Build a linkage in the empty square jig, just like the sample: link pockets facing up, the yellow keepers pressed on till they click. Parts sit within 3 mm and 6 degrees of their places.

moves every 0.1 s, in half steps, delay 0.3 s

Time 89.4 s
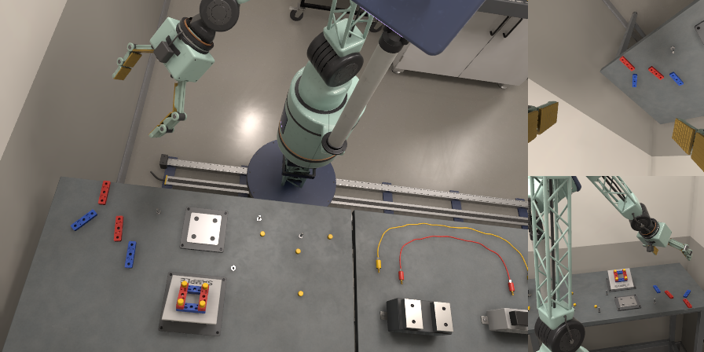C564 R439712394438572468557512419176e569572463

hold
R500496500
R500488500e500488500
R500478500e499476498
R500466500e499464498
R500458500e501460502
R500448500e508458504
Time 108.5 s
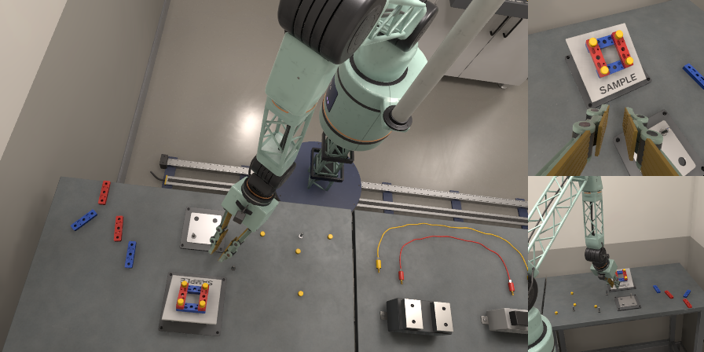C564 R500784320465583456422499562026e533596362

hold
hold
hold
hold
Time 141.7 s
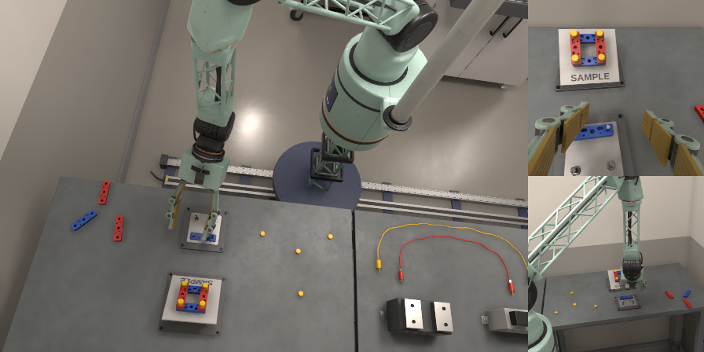C564 R472783338478575438406502535092e499601396

R448502504502540503500
R448502504504540502500
R446502505504540502500
R448502504504540502500
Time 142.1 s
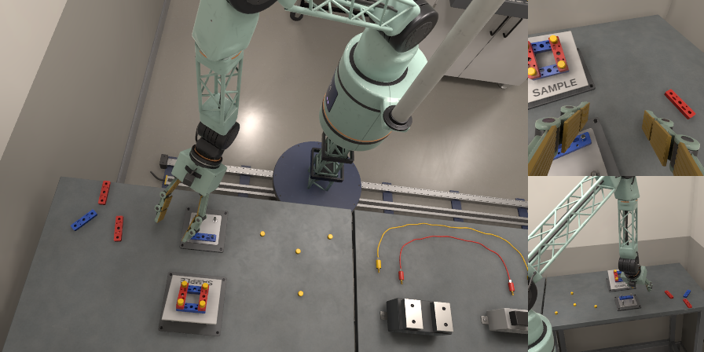C564 R461783340463576446419502559092e502602391

R448502504502542503500
R449502506504542502500
R448504504504540502500
R446502505504540502500
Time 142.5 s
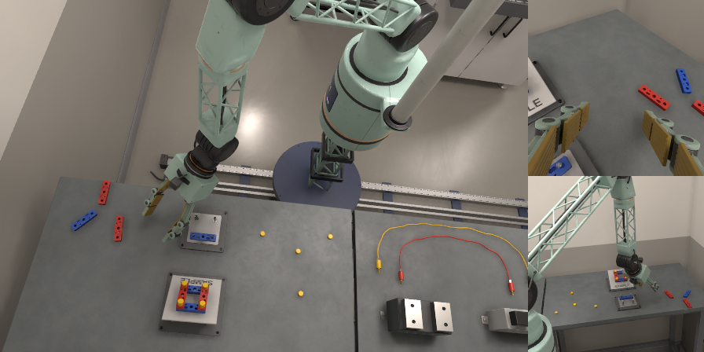C564 R449783341450576459438502579092e505602386

R446504505504540502500
R449502506504540502500
R449502506502540503500
R448502504502540503500
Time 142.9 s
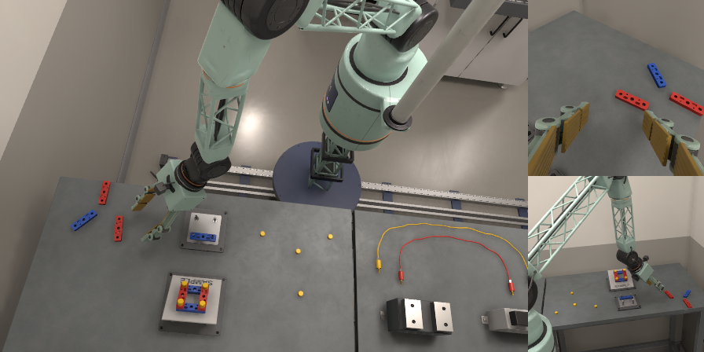C564 R438784342441577475463502593092e508604380

R450502503503538500500
R451504505503538500500
R449502506501538502500
R448502504501536502500
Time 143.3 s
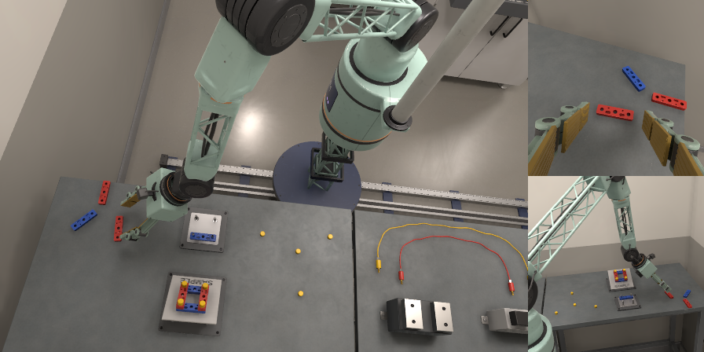C564 R426784343437577493490501600092e510608375

R448502504503536500500
R448502504503538500500
R448504504501538502500
R446506505502536503500
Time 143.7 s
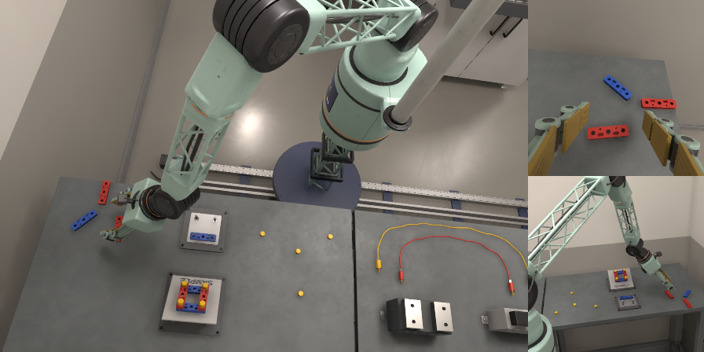C564 R416785344438578510518501598092e508614371

R445508507502536503500
R445510507500536503500
R448514507500534503500
R452518506500532503500
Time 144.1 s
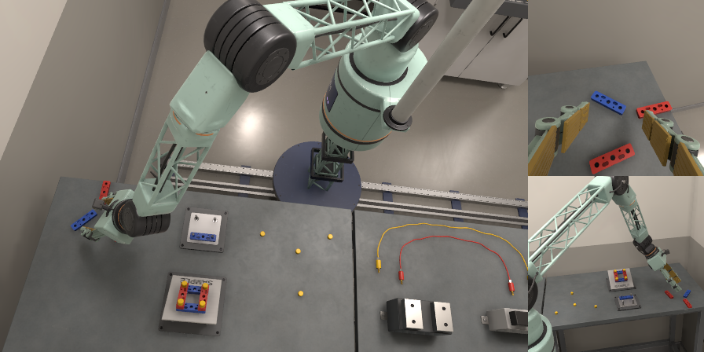C564 R404785345445578528544500590092e504624368

R464526502501524504500
R478530501501514504500
R490520500
R496508501
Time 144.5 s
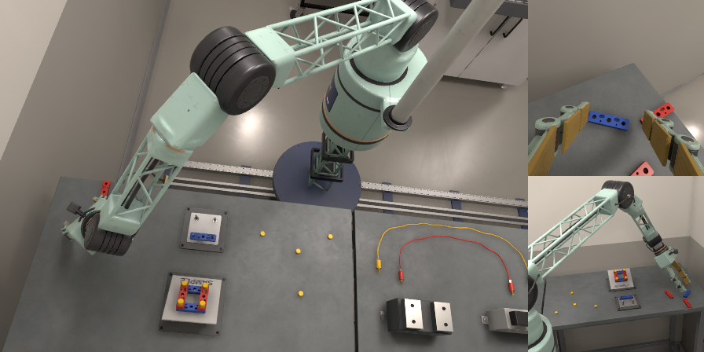C564 R393788346455579541567499574092e498641367

R498500501500498503500
hold
hold
R500506500
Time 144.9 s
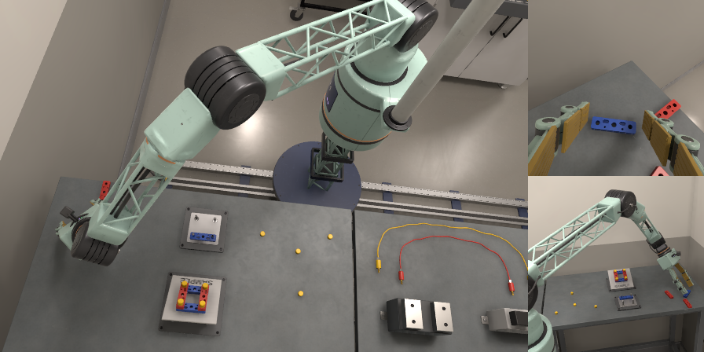C564 R390792347457578545572500570092e496649366

R499516498
R499524498
R499524498
R500516500
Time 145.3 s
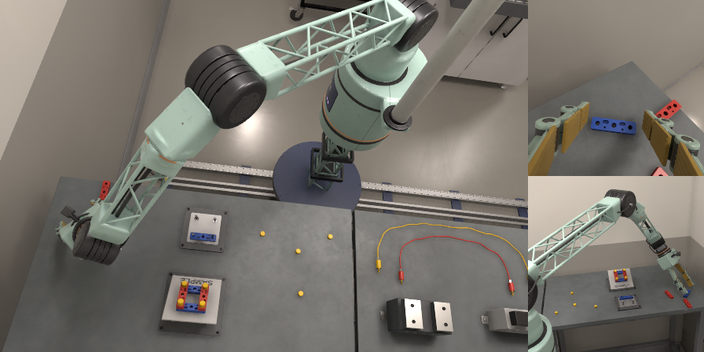C564 R390792347456578545572500570092e496649366

R500510500
hold
R499502498
hold
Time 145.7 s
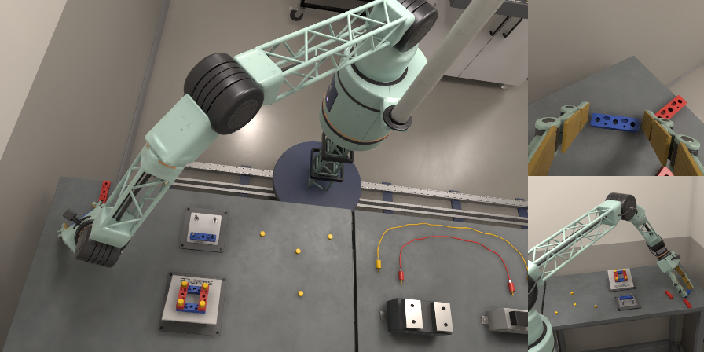C564 R390797346457578545572500570092e495653365

R500500500500500500460
R500500500500500500460
R500500500500500500460
R500500500500500500460
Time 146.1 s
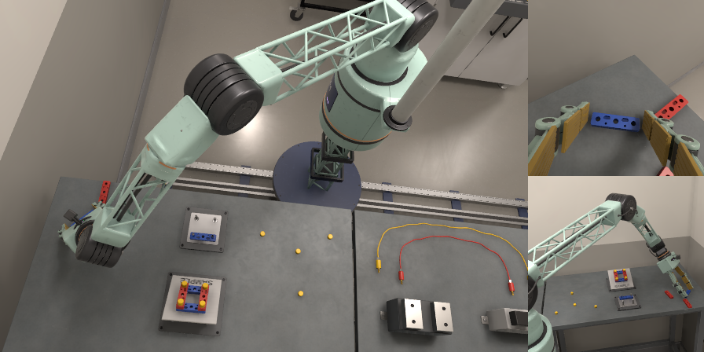C564 R390798346456578545572500570092e495654365

R500500500500500500490
R500500500500500500490
R500500500500500500490
hold
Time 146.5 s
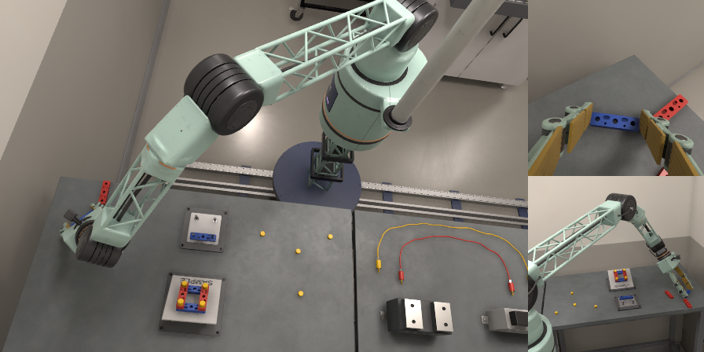C564 R390798346456578545572500570081e495654365

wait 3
R503478500500496500500
R511458502500492500500
R528448501500482500500
R542456503502472499500
R552466503500466497500
R556476505500466497500
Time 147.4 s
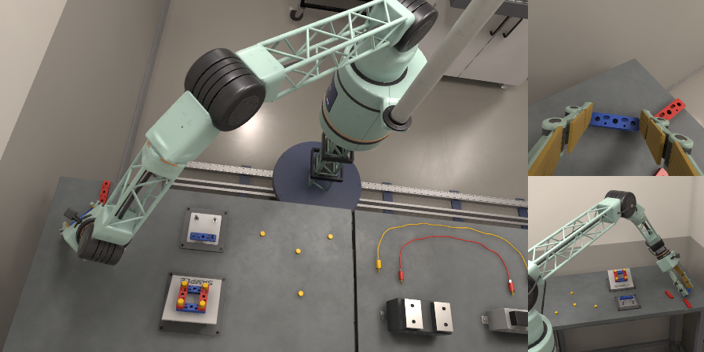C564 R391794346454578543569501572081e496648366

R555486506500466497500
R552492506502466496500
R552494506502466496500
R552496506499466496500
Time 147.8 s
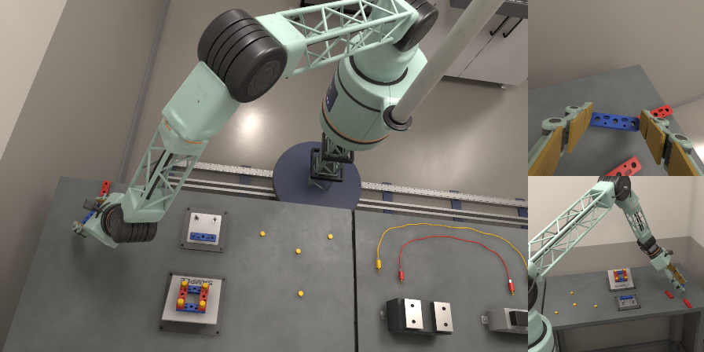C564 R401786347444577530549501587081e503627368

R549498505499466496500
R548498507500468497500
R546498505500468497500
R548500504500468497500
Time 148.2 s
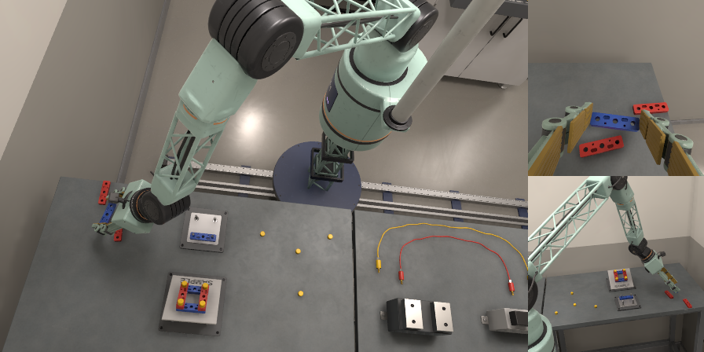C564 R413784348438577514523501597081e507615372

R548500504500466497500
R547500502500466497500
R548498504499466498500
R548498504499464498500
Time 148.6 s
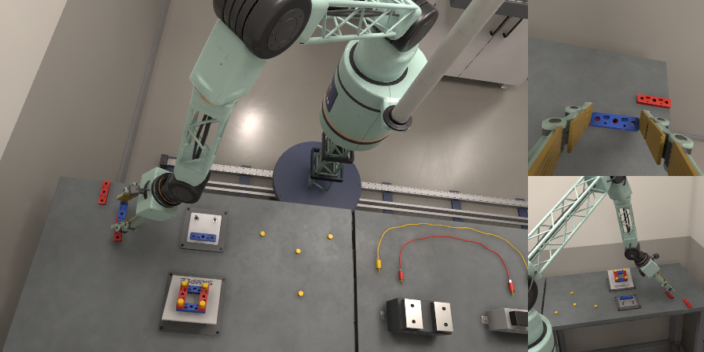C564 R424784349437577499499500600081e509608376

R550498503499462498500
R550498503499462498500
R548498501498462497500
R548498501498460497500
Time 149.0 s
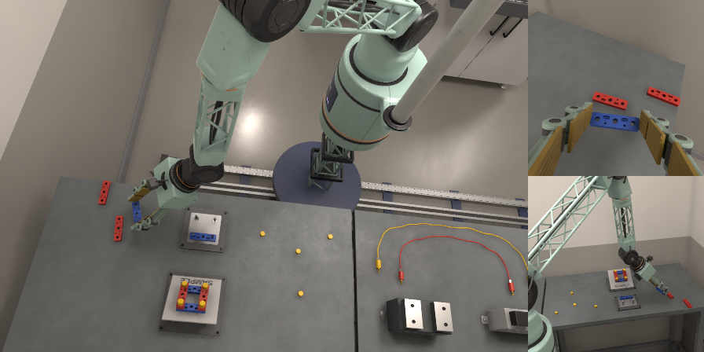C564 R435784349439577484473499596081e508603380

R548498501498460497500
R550498503496460498500
R548498504496462498500
R547498502498462497500
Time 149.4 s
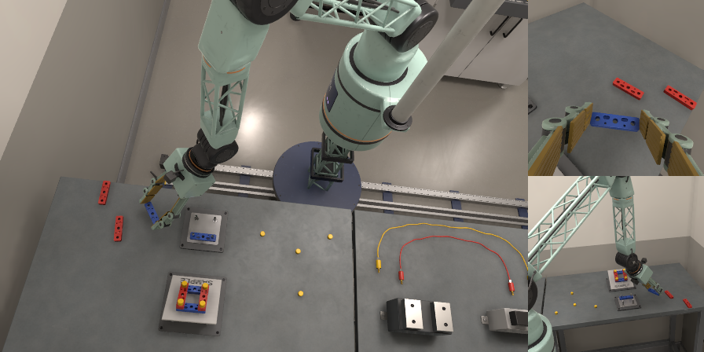C564 R447783350446578468448498585081e506601387

R548498501498460497500
R548498501498460497500
R547498502496460498500
R546498501496460498500
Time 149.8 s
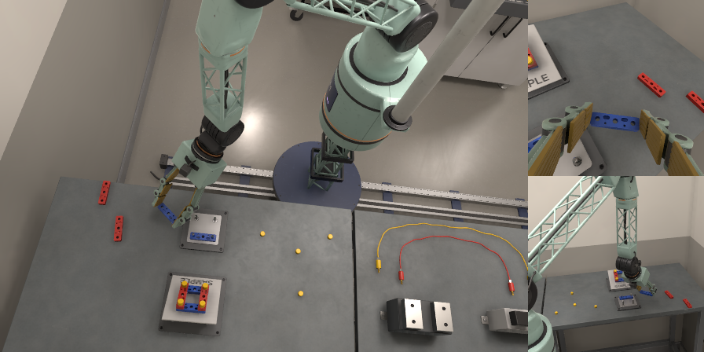C564 R458783351457578455426499568081e502599394

R547498502498460497500
R550500503499460498500
R547502502499462498500
R543504500498464497500
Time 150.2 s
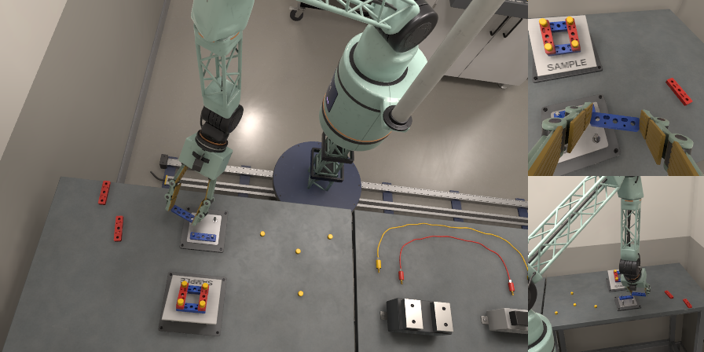C564 R470782351471578444410499544081e498598401

R533508500498470497500
R521514502499478498500
R510514500499488498500
hold
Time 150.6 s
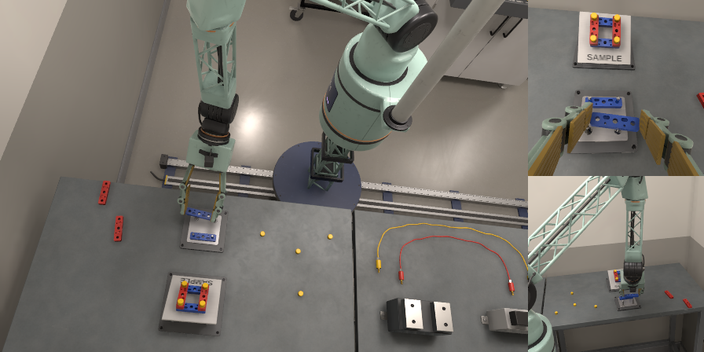C564 R481782352488578439402499518081e496598406

hold
R499498498
hold
R499502498
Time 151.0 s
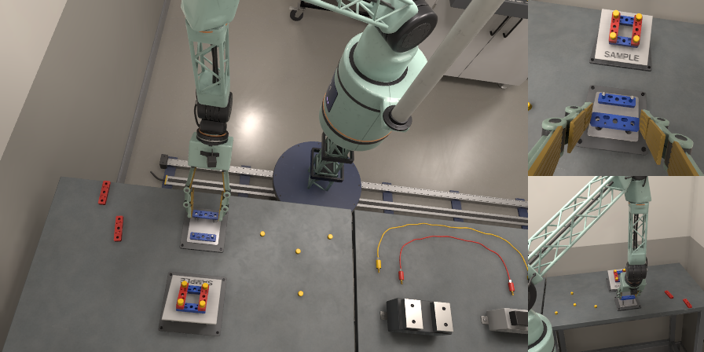C564 R485785352495578438400500508081e493601407

R499508498
R499512498
R500514500
R501514502
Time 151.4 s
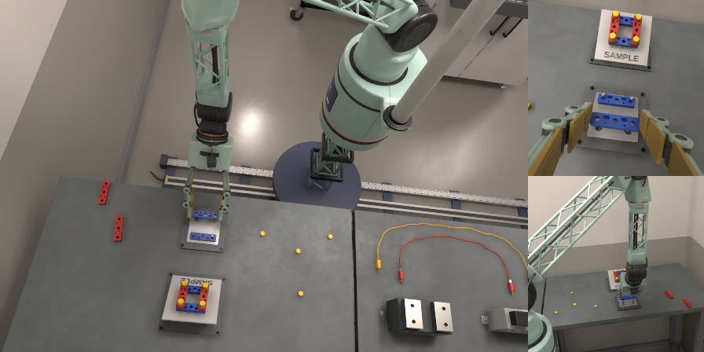C564 R484785352495578438400500508081e493601407

R500518500
R500520500
R500522500
R500522500
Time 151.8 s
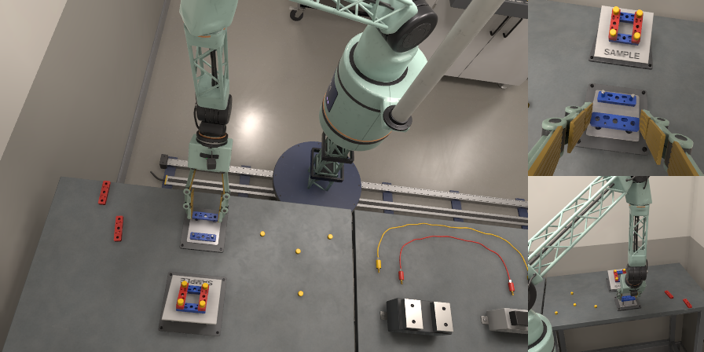C564 R484788352495578438400500508081e492604406

R500522500
R500516500
hold
hold
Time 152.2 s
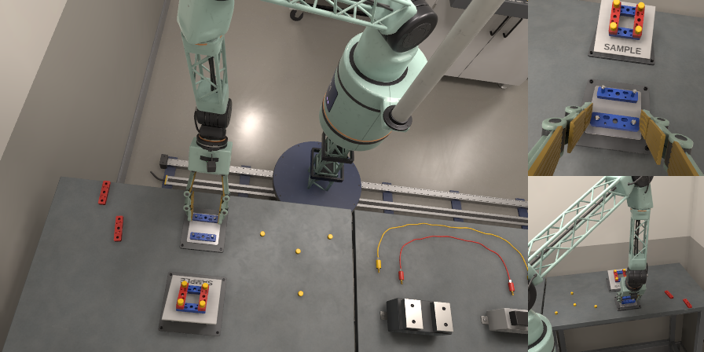C564 R484792352495578437400500508081e489608405

R500502500
hold
R500502500500500500511
hold
